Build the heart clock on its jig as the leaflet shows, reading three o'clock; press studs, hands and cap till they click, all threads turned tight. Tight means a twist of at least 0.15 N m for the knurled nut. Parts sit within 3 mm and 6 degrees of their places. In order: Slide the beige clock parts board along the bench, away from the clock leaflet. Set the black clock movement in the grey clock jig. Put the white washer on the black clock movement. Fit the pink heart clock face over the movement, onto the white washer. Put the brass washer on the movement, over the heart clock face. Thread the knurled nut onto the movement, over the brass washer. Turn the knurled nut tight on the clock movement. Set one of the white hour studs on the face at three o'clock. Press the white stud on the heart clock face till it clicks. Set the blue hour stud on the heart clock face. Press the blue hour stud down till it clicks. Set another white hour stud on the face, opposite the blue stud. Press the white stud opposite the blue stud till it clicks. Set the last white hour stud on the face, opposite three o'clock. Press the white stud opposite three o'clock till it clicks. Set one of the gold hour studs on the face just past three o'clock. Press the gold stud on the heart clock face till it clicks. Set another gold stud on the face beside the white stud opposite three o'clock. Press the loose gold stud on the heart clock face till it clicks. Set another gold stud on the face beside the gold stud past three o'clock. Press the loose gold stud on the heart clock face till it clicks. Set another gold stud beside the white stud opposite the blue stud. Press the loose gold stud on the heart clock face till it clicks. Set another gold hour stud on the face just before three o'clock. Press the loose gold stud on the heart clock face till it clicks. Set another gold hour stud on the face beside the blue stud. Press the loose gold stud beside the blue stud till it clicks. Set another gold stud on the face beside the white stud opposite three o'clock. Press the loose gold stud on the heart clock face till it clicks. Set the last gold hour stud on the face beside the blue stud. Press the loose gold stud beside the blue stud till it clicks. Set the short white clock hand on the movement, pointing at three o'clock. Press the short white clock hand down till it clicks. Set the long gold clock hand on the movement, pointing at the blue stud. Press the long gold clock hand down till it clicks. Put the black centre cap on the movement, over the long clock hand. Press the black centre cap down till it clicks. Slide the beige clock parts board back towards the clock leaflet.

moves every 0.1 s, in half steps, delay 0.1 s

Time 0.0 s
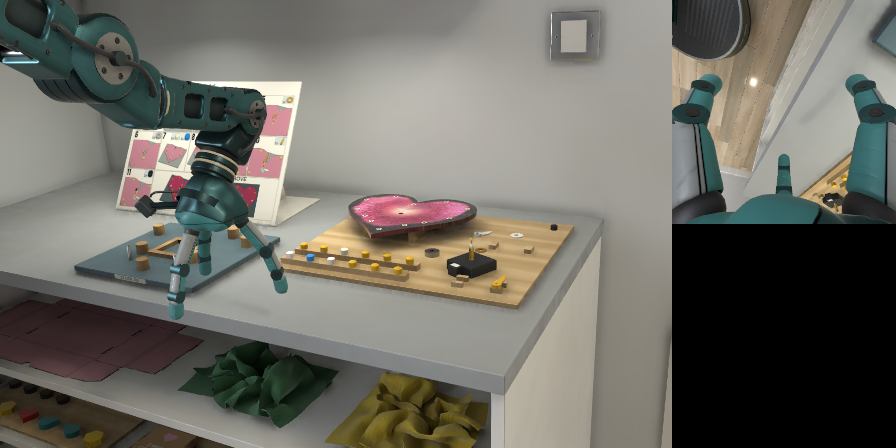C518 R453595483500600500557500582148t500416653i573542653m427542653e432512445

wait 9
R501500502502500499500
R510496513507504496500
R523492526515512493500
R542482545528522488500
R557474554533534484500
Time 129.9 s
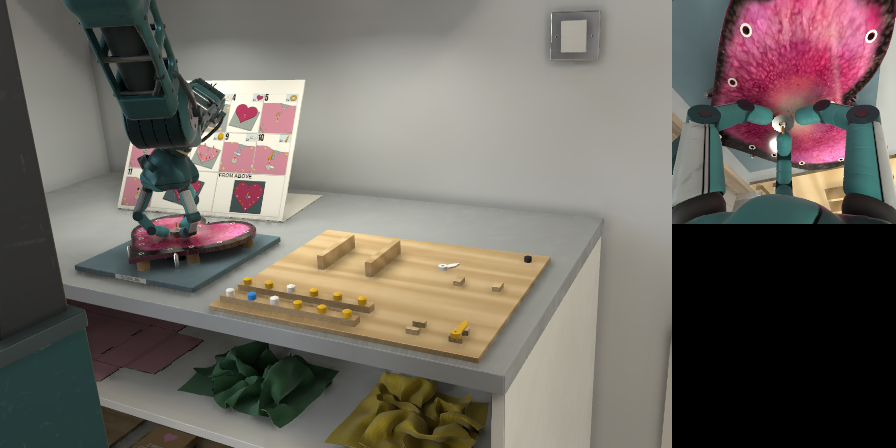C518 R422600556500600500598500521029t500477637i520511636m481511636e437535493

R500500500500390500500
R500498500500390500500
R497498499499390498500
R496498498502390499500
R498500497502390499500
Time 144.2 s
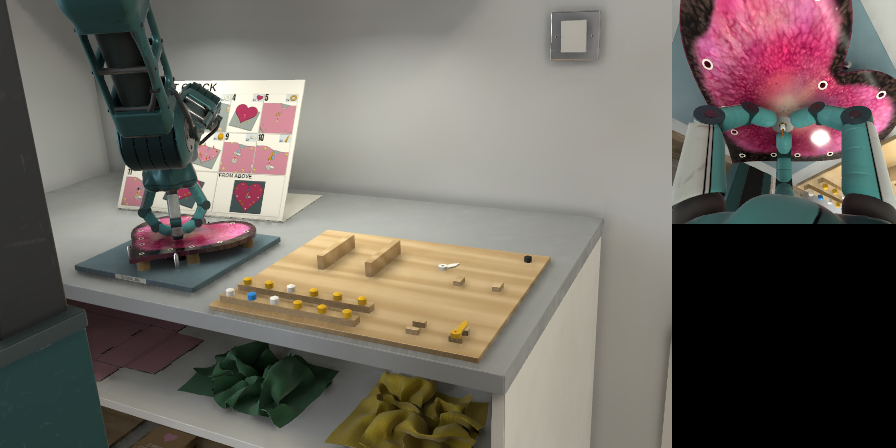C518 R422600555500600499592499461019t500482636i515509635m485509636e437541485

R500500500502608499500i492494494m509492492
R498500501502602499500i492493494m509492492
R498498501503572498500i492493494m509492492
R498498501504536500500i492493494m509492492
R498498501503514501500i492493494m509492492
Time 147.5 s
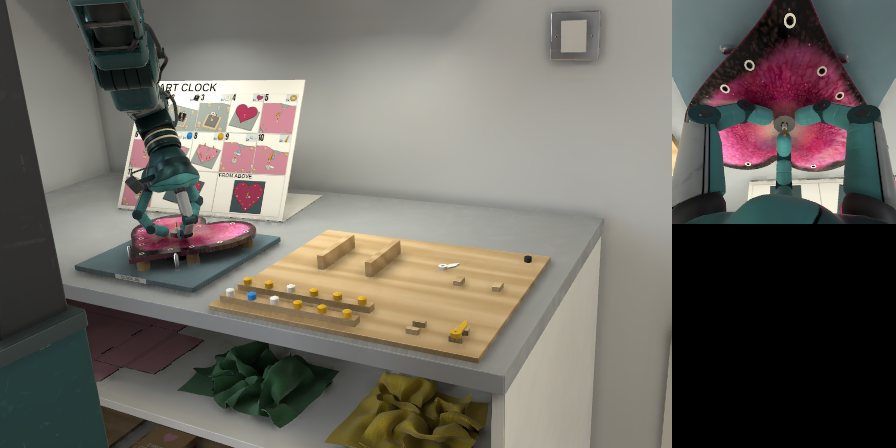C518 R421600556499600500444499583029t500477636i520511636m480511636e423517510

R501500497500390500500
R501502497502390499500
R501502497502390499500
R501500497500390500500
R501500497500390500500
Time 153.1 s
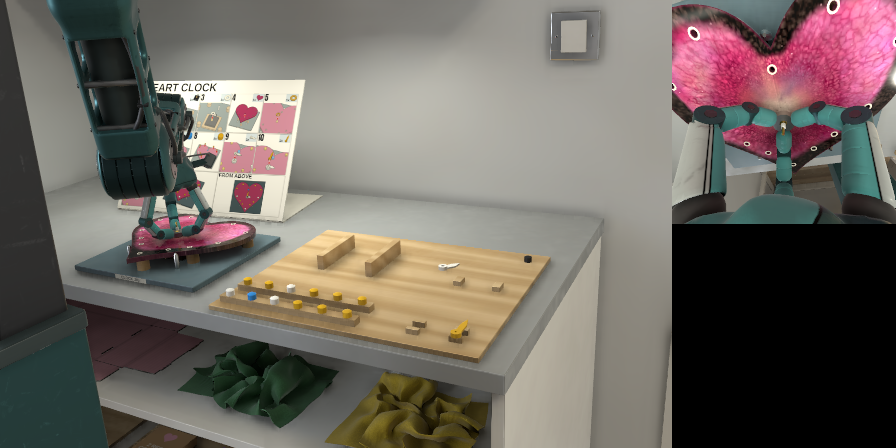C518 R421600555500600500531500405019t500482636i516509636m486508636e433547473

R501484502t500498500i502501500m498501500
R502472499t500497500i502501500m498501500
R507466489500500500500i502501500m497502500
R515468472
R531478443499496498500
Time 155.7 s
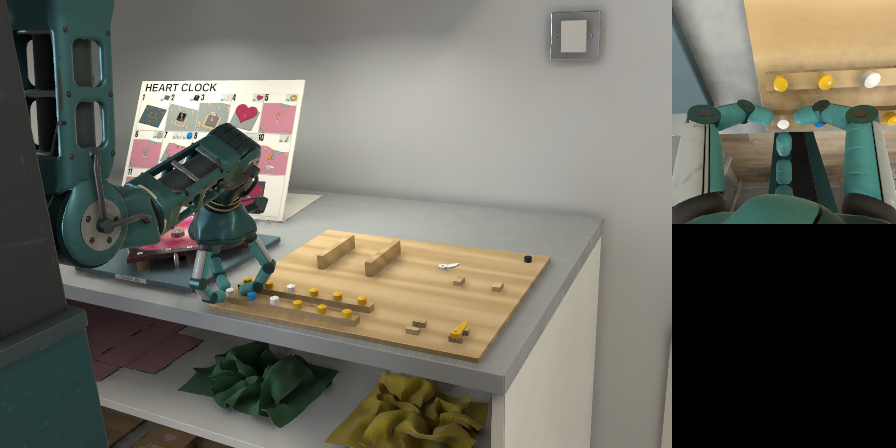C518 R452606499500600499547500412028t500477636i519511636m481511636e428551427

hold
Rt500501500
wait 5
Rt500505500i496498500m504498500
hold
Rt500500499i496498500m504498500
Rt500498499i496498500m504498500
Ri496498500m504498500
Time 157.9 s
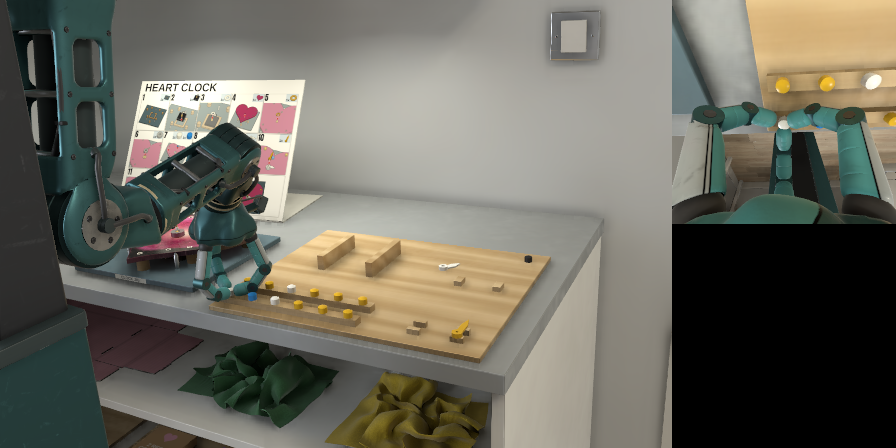C518 R452606500500600499547500412013t500482635i512507636m489506636e428551427

hold
hold
hold
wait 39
R500498500
Ri499499498m501500499
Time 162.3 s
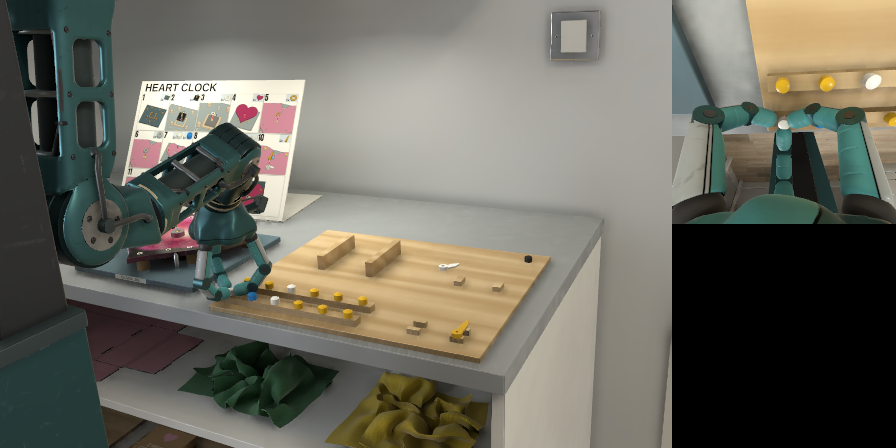C518 R452606500500600500547500412013t500482635i512507636m489506636e428551427

R500498500i502501499m498501500
R500496500t500500501i504502500m495503501
R500486500i504503501m495503501
R500478500502498499500
R500484500502488499500
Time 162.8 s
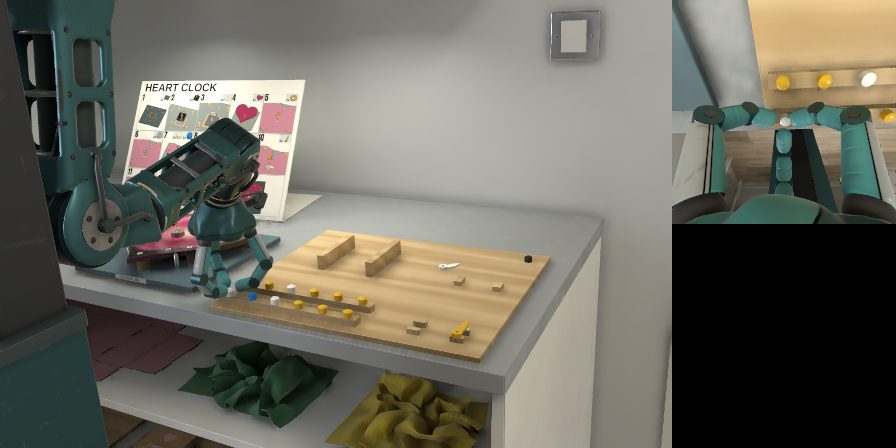C518 R452604500500600500548500412019t500482636i515509636m485509637e428551427

R500496500500478500500
R501500502498470501500
R500502500498470501500
R500508500500478500500
R500512500500488500500
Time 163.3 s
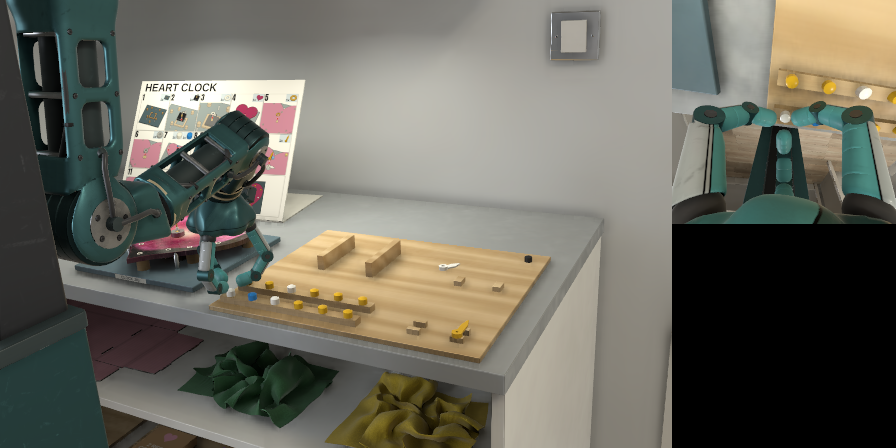C518 R452603500500600500566500425021t500482636i516509636m484509637e429551430

R500514500500494500500
R500512500
R500508500
R500506500
hold
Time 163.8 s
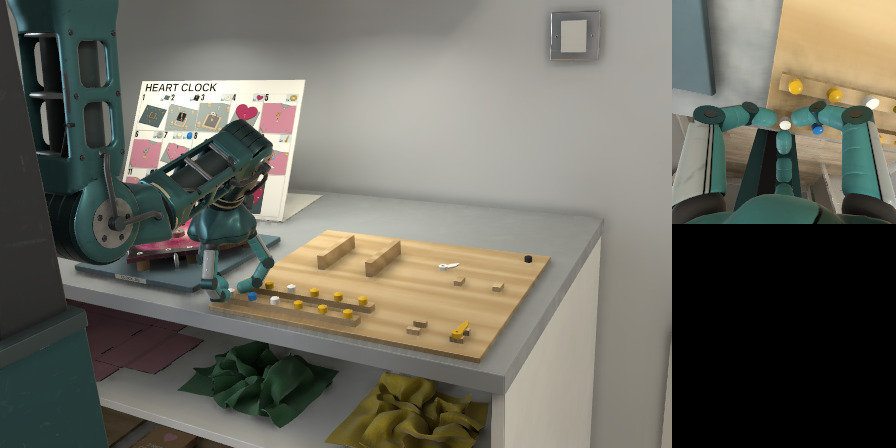C518 R452606500500600500569500428021t500482636i516509636m484509637e430551431

hold
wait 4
R501500497t500505500i496497500m505497500
R502500496
Rt500505500i495497500
Rt500504500i495497500m505497499
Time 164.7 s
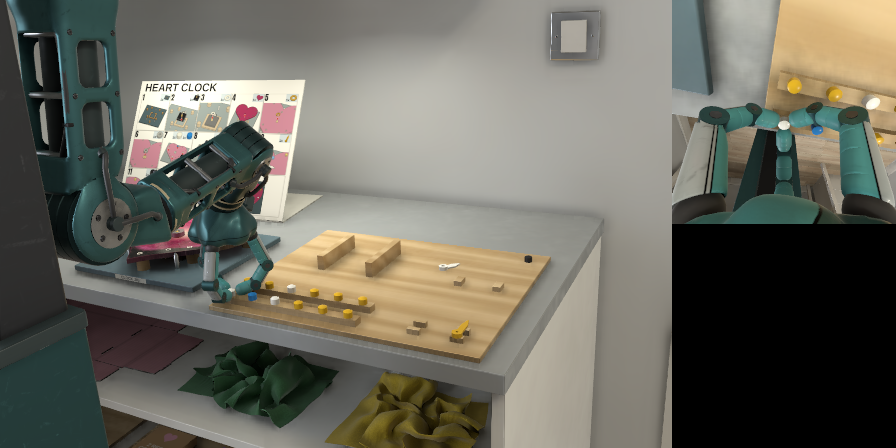C518 R453606499500600500569500428013t500486636i513507637m487507637e429551431

Rt500499500i498499500m501500499
Rt500500499i498499498m504498497
Rt500501498i497498497m505497496
Ri498499498m503498498
R500498500m502499499
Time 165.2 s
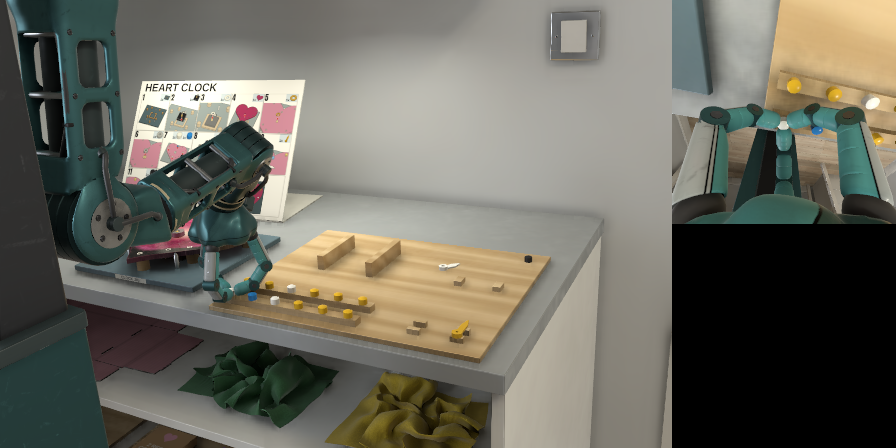C518 R453606499500600500569500428010t500486636i511506636m489506636e429551431

R499490498
R499480503
R498466520500498500500
R498458542500494500500
R492462571500490500500
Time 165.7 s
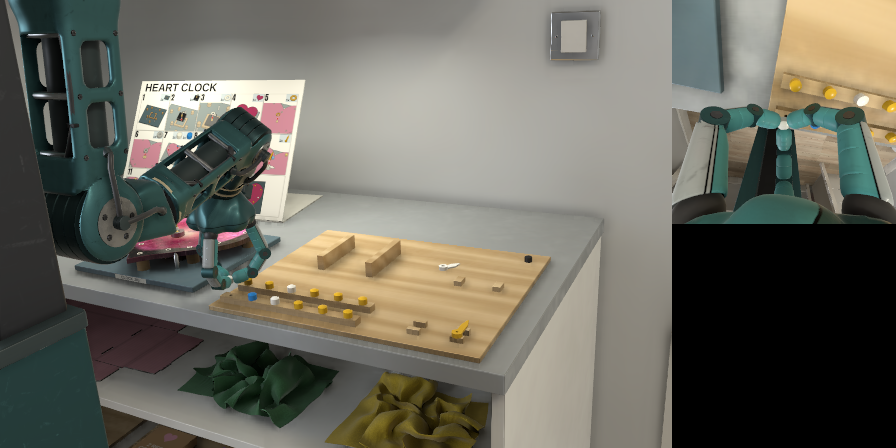C518 R452602501500600500569500428010t500486636i511506636m489507636e430552432

R488472595500486500500
R481480606500484500500
R474488606501486502500i498498498m502498498
R468494604501486502500i498498498m502498498
R466498597500486500500i498498498m502498498
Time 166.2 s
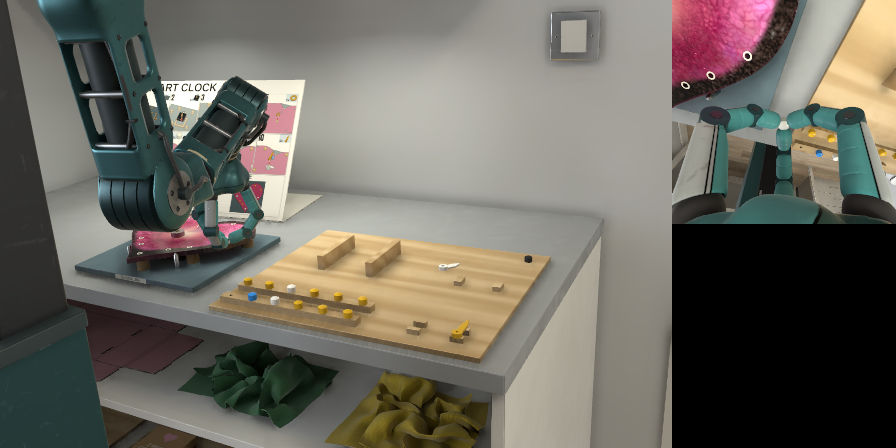C518 R447595528500600500578500438010t500486636i511506636m489506636e440552454

R469502576500488500500i498498498m502498498
R478506551501492502500m502498498
R489510524m502498499
R497512507
R502508499
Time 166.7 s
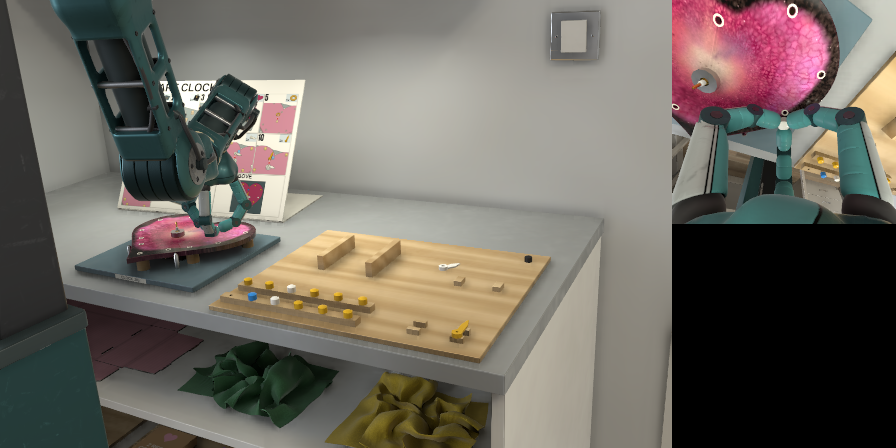C518 R441596543500600499583499444010t500486636i511506636m489507636e442547470

R501506497
hold
hold
hold
hold
hold
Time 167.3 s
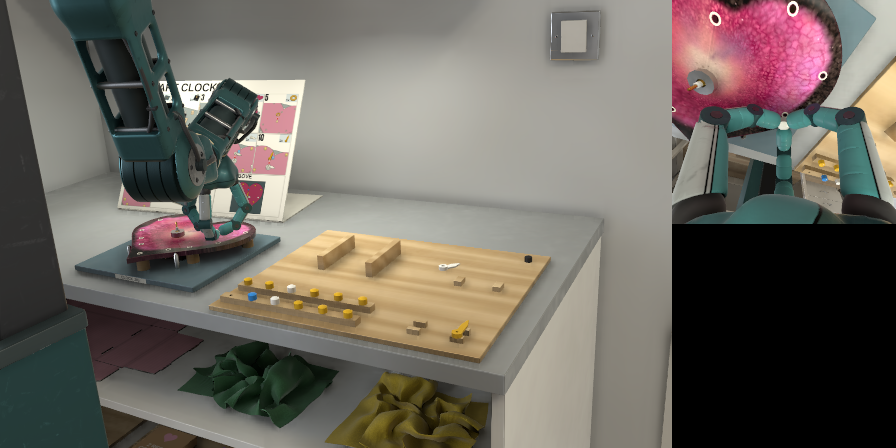C518 R441598543500600499583500444010t500486636i511506636m489507636e442548470

Rt500502499i498498499m502497498
hold
Ri498498499m502497498
Ri498498499m502497499
Ri498498499m502497499
R503502501i498498499m502497499
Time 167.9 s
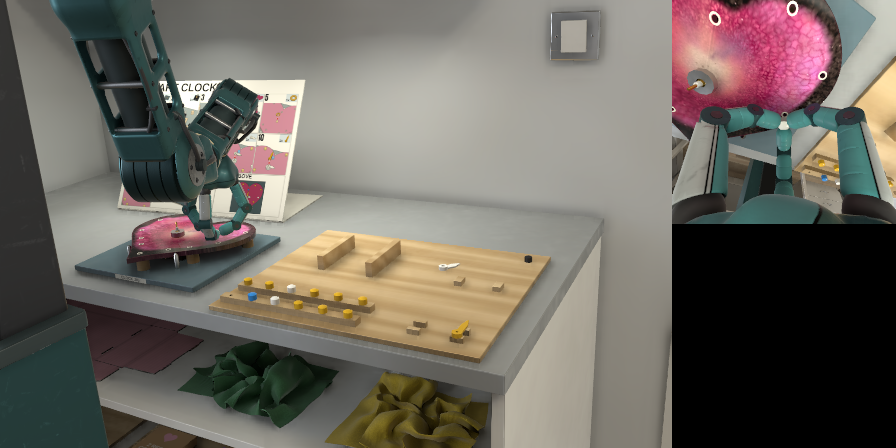C518 R441598543500600499583500444010t500487636i511506636m489507636e442548470

R503504501i498498498m502497498
R501510502i498498498m502497498
R501514502i498498498m502497498
Ri498498498m502497498
R500502500i498498499m502497499
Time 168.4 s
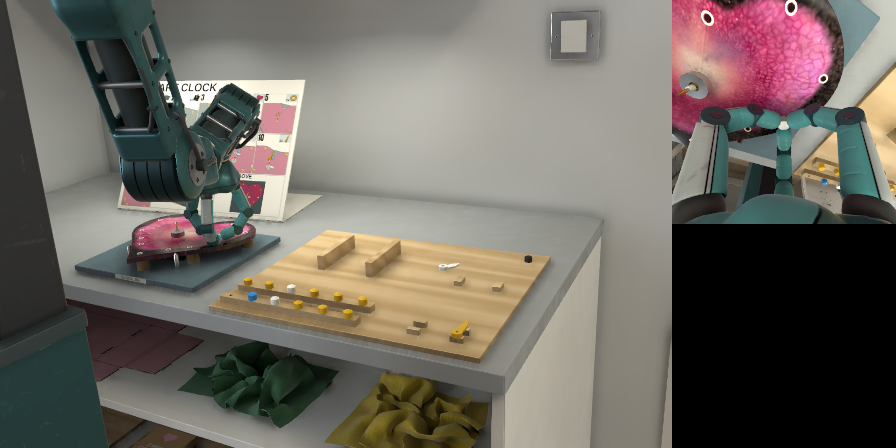C518 R441600543500600499583500444010t500487636i511506636m489506636e442548470

Ri498498499m502497499
Ri498498499m502497499
Ri499498499m501498499
R500502500t500501500i500499500m501499500
Rt500499500i501500500m499500500
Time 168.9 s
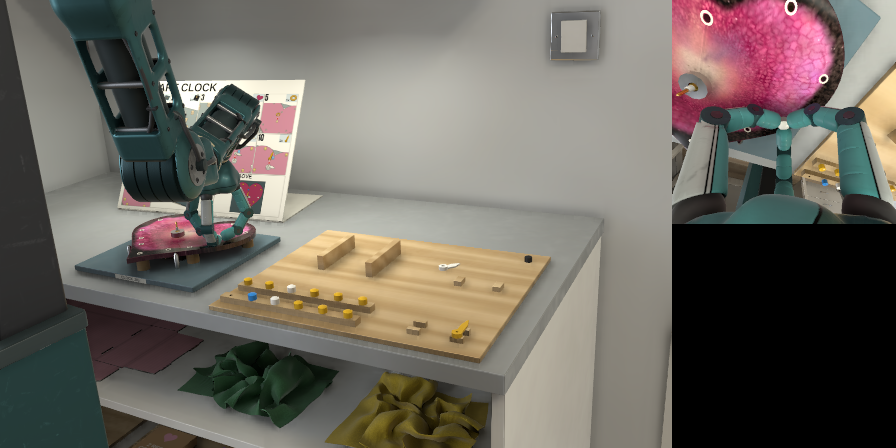C518 R441600543500600499583500444010t500487636i511506636m489507637e442548470

Rt500498500i501501500m499501500
Ri502501499m498501499
R500498500t500497500i502501500m498501500
R500496500t500496500i504502500m496502500
R500486500
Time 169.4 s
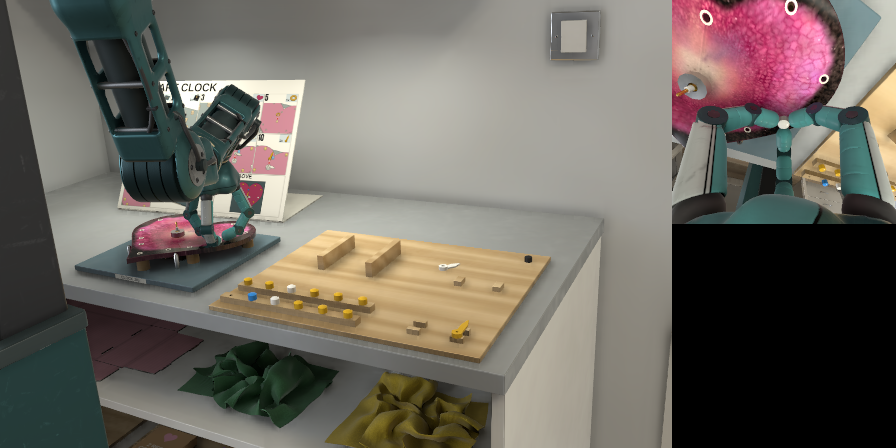C518 R441600543500600499583500444015t500484636i513508636m486508637e442548470

R500480500
R500486500
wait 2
Rt500500501
Rt500503501i498499500m503498500
Rt500505500i496498500m505497499
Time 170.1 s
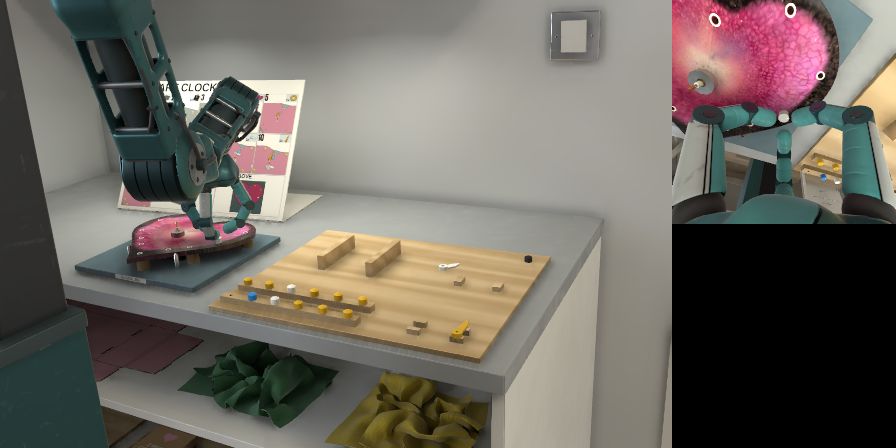C518 R441597543500600499583500444021t500481636i516509636m484509637e442548470

R500502500t500505500
Rt500505500i496498500m505497500
R499502498t500504500i496497500m504498500
R499502498t500504500i496497500m504498500
R500504500t500504500i496497500m504497500
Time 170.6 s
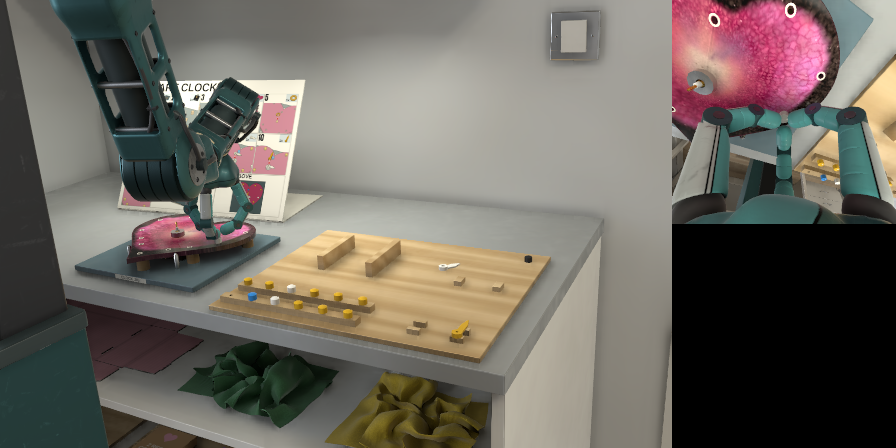C518 R441597543500600499583500444008t500488637i511507637m490506637e442548470

R502510499t500505500i496497500m504498500
R501518497t500505500i496497500m504498500
R500526493497500499500t500504497i494497496m506497496
R501536490493500500500t500513489i482490483m518490483
R501538490t500521481i473484469m527485469
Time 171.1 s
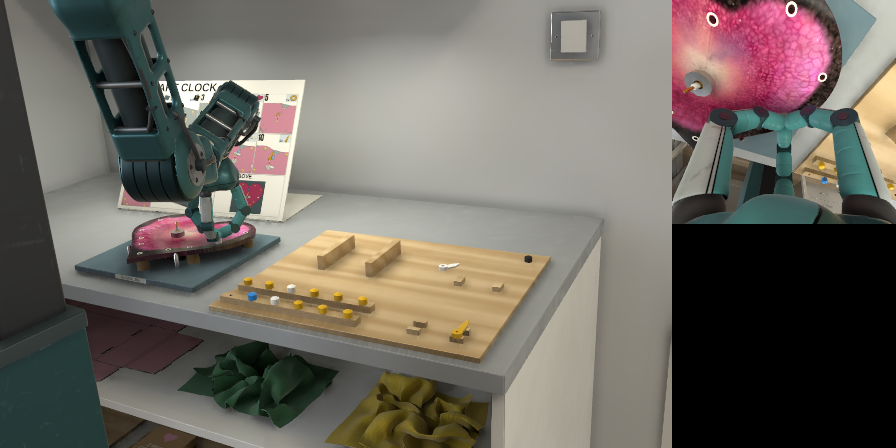C518 R441599543500600500583500444000t500492636i508505636m493504636e442547470

R502532492t500523480i472484467m528484467
R501518494497500499500t500522481i472484468
R501506497500500500500
R501504497t500501502i498499502m502499502
Rt500506496i490495493m509495493
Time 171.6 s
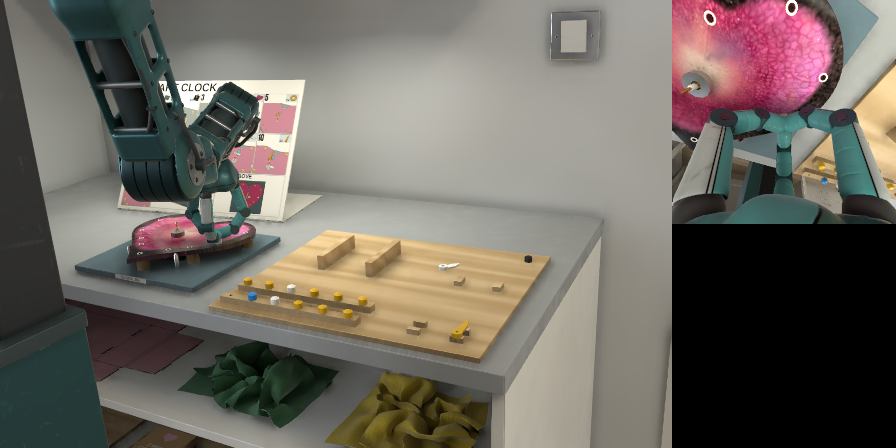C518 R441599543500600500583500444000t500494634i506504635m494503635e442548470

Rt500515488i480488480m520488480
Rt500523477i472484464m528484464
R501506497t500522478i472484465m528484465
R501494497t500515485i479488476m521488476
R504482491t500500496i495497493m505497493
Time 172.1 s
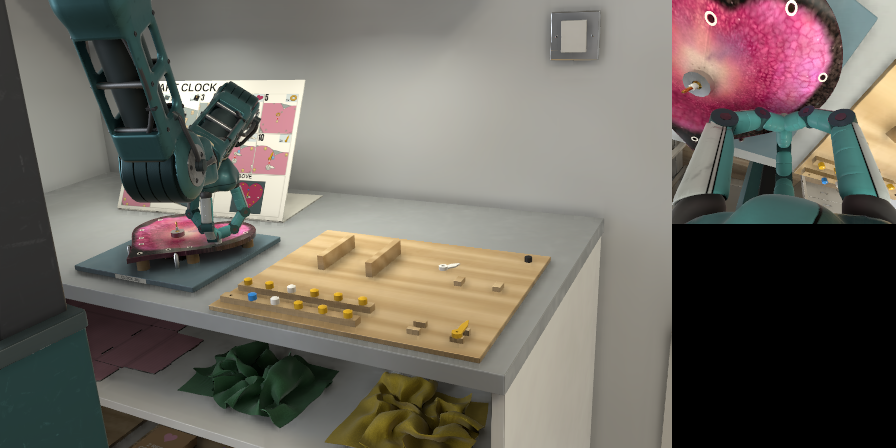C518 R441599543500600500583500444000t500494635i506503635m494503635e442548469

R516478464t500488501i509505500m491505500
R527484434t500487503i510506502m490506502
R533490413t500490503
R536494407t500496501i505503502
R538498406499502498500
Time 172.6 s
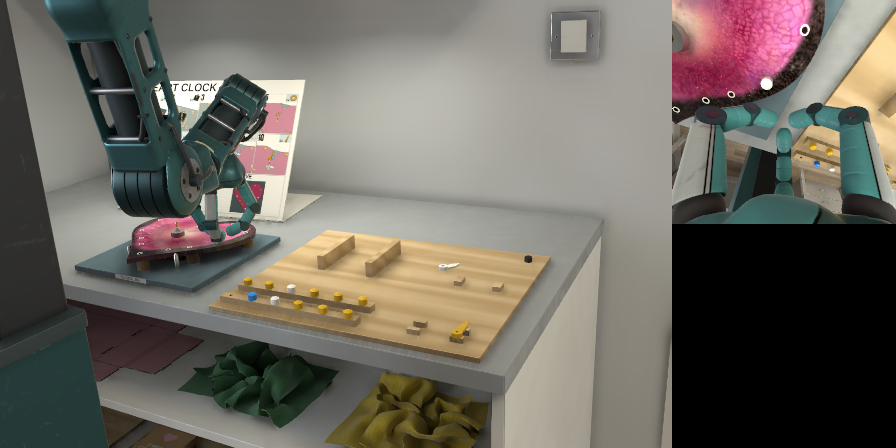C518 R446595531500600500583500444017t500482637i514508636m486508636e442551459

R539502407
R539508407
R537514408500502500500
R534526415
R528538428
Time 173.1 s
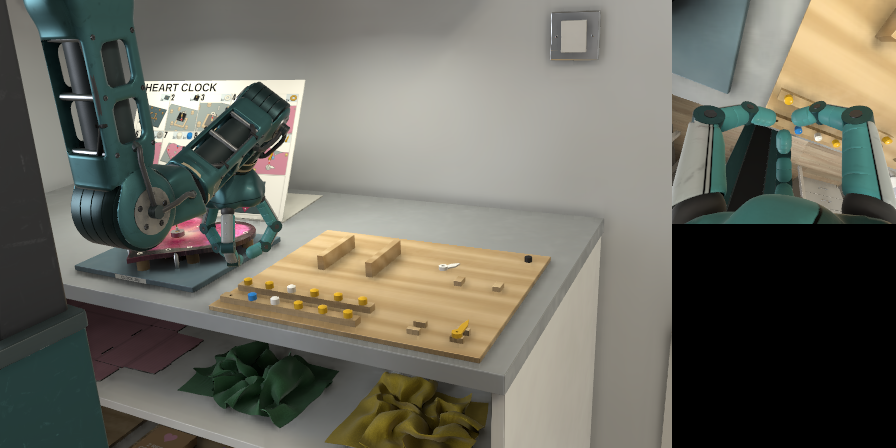C518 R457596505500600501582501443021t500481637i516509637m484509637e436552441

R517540456
R508536483
R503528498
R501518502
R499508503
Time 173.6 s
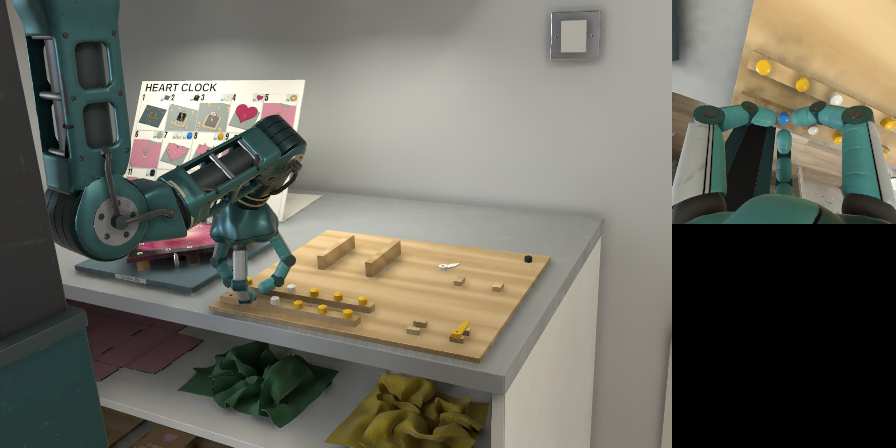C518 R461605494500600500582500443021t500481637i516509637m484509637e431552436

R500504500
R500502500500502500500
R500500500
hold
hold
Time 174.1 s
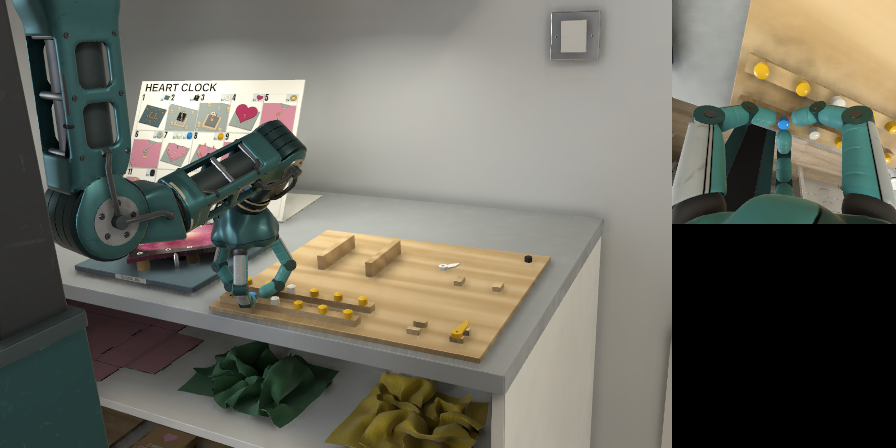C518 R461606494500600500582500442021t500481637i516509637m484509637e431552436

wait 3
Rt500506500i495497500m504497500
hold
Rt500505500m505497500
Rt500504500i495497500m505497500
Rt500500499i499499499m501499499
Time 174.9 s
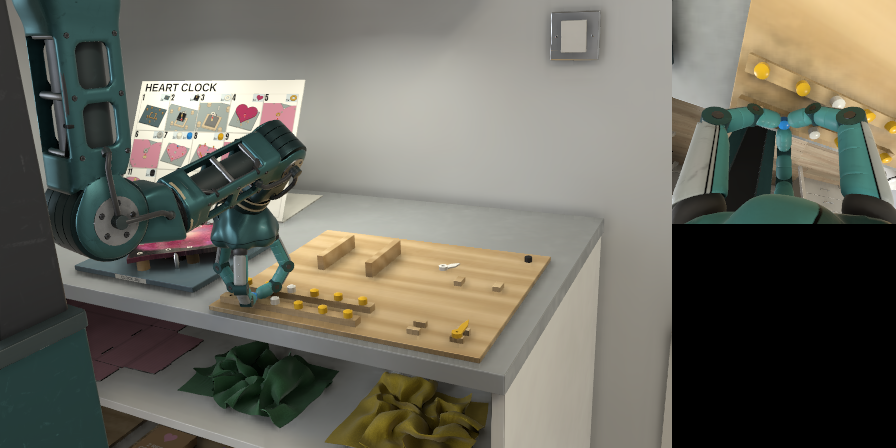C518 R461606494500600500582500442011t500487637i512507637m488507637e431552436

Rt500501498i496498497m503498497
hold
hold
hold
R500490500
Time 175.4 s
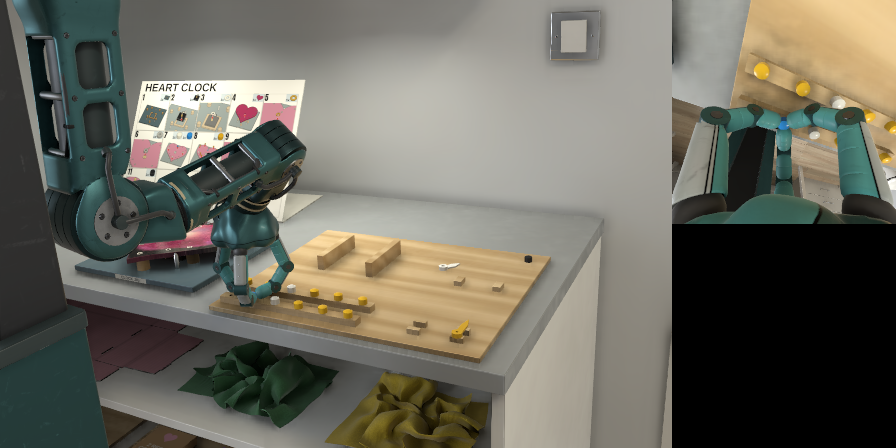C518 R461606494500600500582500442010t500487636i511506636m489507636e431552436

R498478501
R494460513500498500500
R487446532500496500500
R472448565500494500500
R457458597500492500500
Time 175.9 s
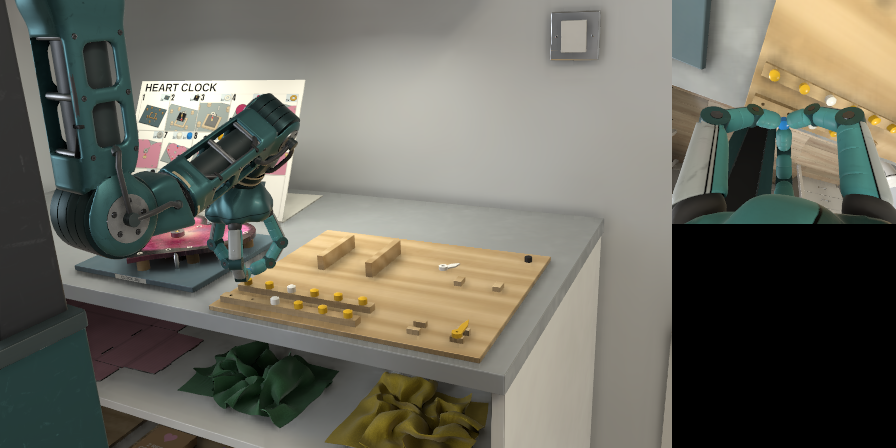C518 R460598498500600500582500443010t500487636i511506636m489507636e433552438

R450474616498490501500
R446486621498492501500
R447496623501494502500
R447500623503494501500
R446504621503494501500
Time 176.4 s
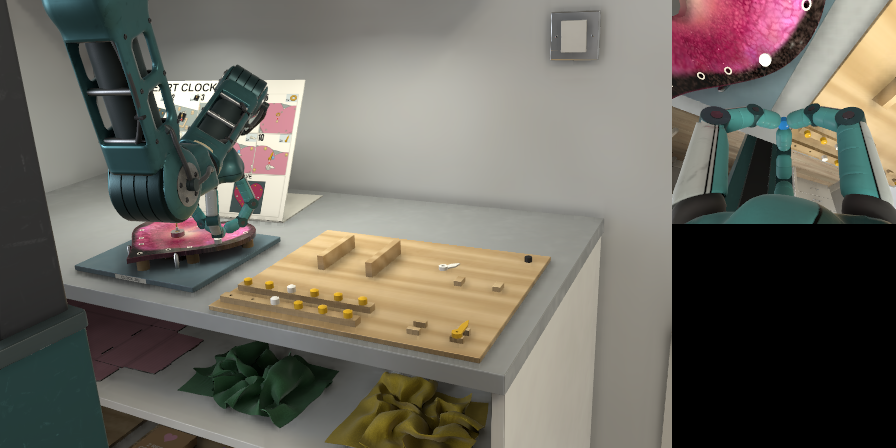C518 R445592531500600499587499450010t500487636i511506636m489507636e442551459

R447506620501496502500
R449510619501496502500
R452512612
R464514586503498501500
R476516555
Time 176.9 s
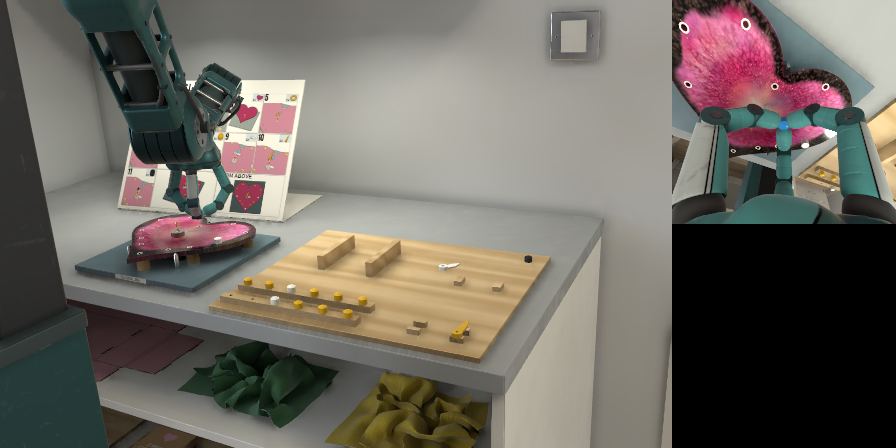C518 R432593560500600498588499453010t500487636i511506636m489507636e441539487

R491518527
R500514507
R503510501
hold
hold
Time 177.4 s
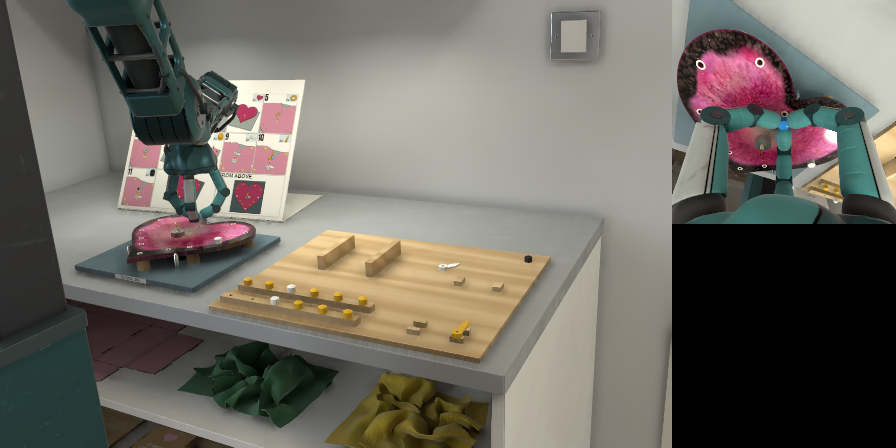C518 R429597568500600500589500454010t500487636i511506636m489507636e440534494

R500502500
hold
hold
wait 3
R500502500i498497498m502498498
R500504500i498497498m502498498
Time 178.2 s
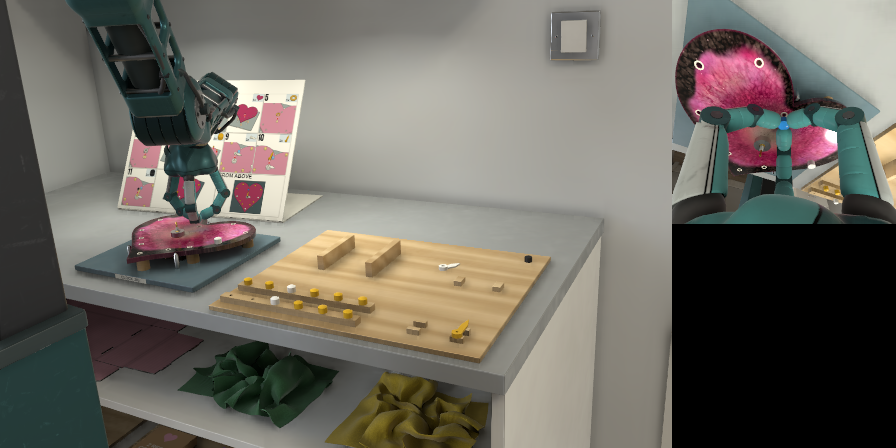C518 R429598568500600500589500454010t500487636i511506636m489507636e440535494

R500508500i498497498m502498498
R502512499i498497498m502497499
R502510499i498497498m502497499
R500504500i498497498m502497498
Ri498497498m502497498
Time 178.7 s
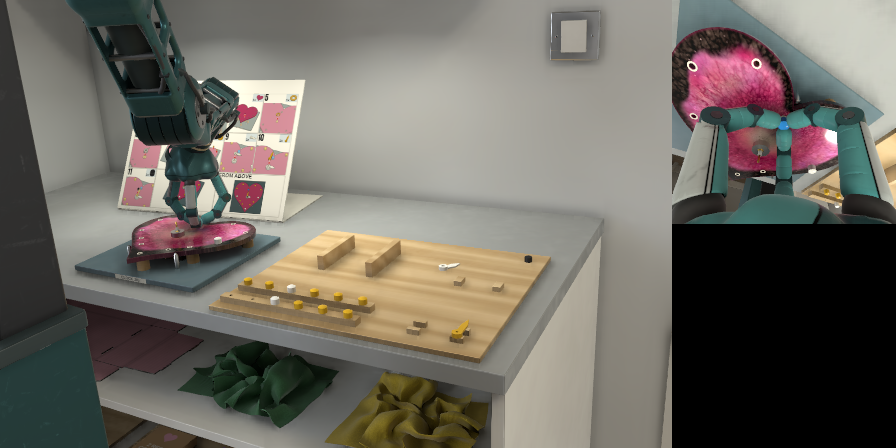C518 R429600568500600500589500454010t500487636i511506636m489507636e440535494

Ri498497498m502497498
Ri498498499m501498499
Rt500501500i499499500m500499500
R500502500t500499500i501500500m499500500
Rt500498500i501501500m499501500
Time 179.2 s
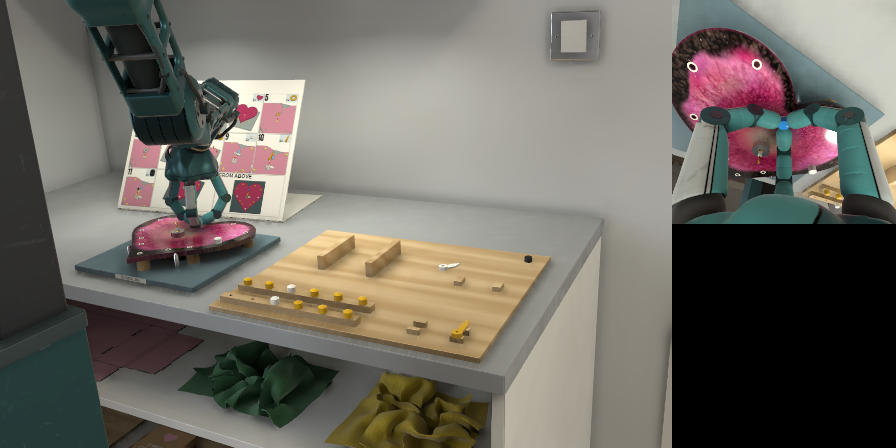C518 R429600568500600500589500454010t500487636i511506636m489507636e440534494

R500500500t500498500i502501500m498501500
R500498500t500497500i502501500m498501500
R500494500t500497500i504502500m496502500
R500486500t500497500
R502482499
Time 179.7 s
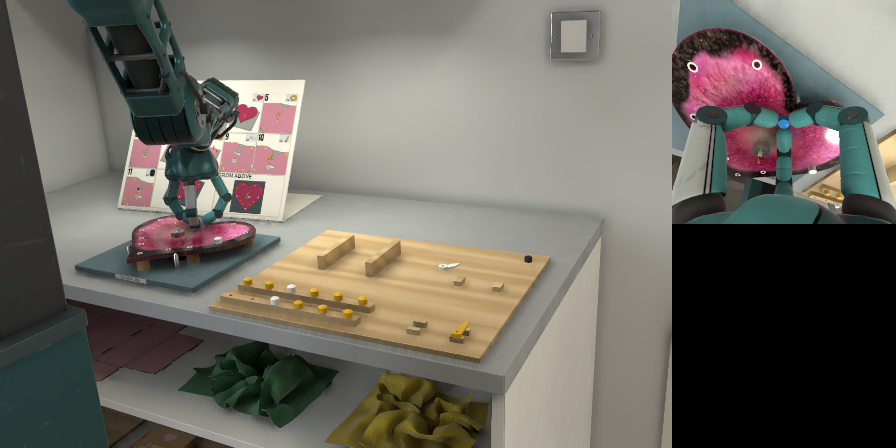C518 R429600568500600500589500454017t500483636i514508637m486508636e440534494

R501486497
hold
R500500500
hold
Rt500503501i497498500m502499500
Rt500505501i495497500m504497500
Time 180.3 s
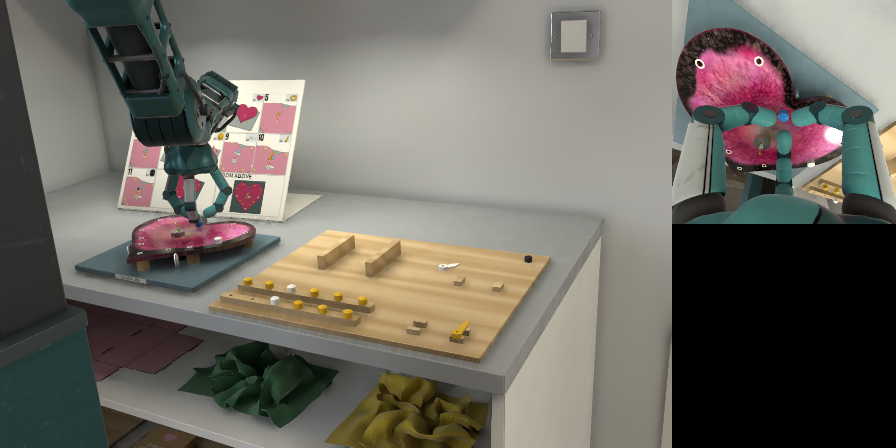C518 R429597568500600500589500454021t500481636i516509637m483510636e440535494

R498502501t500505500
Rt500505500i495497500m504497500
R500502500t500504500i495497500m504497500
R500502500t500504500i495497500m504497500
R500504500t500505500i495497500m505497500
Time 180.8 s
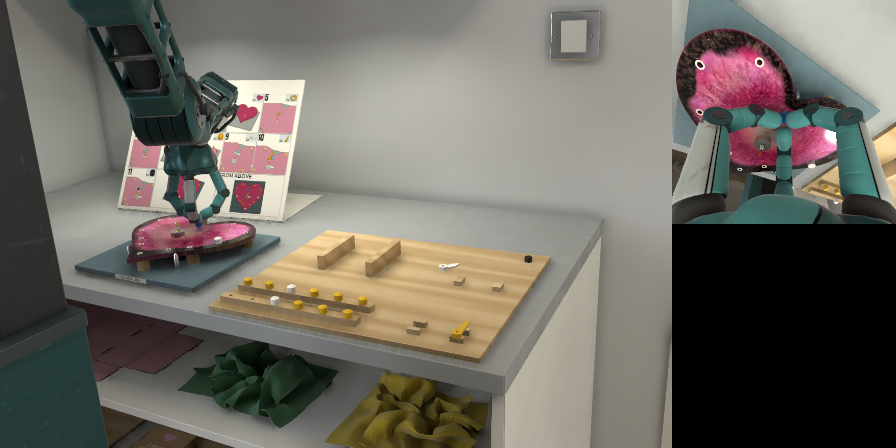C518 R429597568500600500589500454008t500488637i510506637m489507637e440535494

R499510498t500505500i496497500m505497500
R501518497499500498500t500505500i497498499m505497500
R500528493497500499500t500505496i492495494m507496494
R502538492494500499500t500515487i480488480m519489481
R501540490493500500500t500523479i471484466m528484467
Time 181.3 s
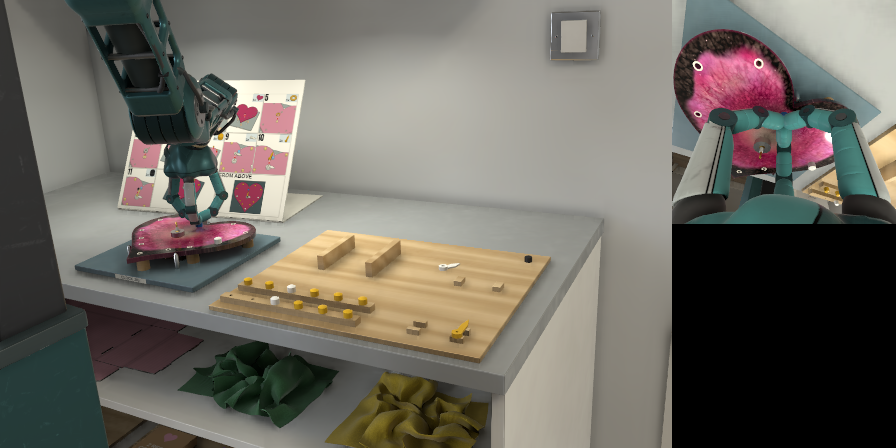C518 R429598568500600500589500454000t500492637i507504637m492504637e440534495

R499532491t500523479i471483465m528484466
R500520493497498499500i471483466
R500508496
R501506497498500501500m528484466
Ri471483465
